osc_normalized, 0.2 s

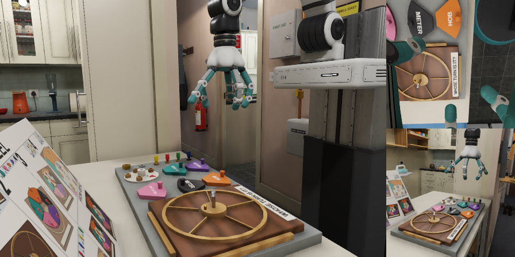R 458 48 269, 0 0 -100, -55 83 0, 93, tips 0 -61 147, 113 -36 129, 30 42 147, -30 42 147, -113 -36 129. Base. Camera 827 670 319, -39 -90 -16, -92 40 -3

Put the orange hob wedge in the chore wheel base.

[-0.044, -0.123, -0.122, 0.007, 0.000, 0.171, 0.06, 0.000, 0.031, 0.000, 0.000, 0.000, 0.000, -0.025, -0.036, 0.000, 0.025, -0.038, 0.000, 0.000, 0.000, 0.000, 0.000, 0.000, 0.000]
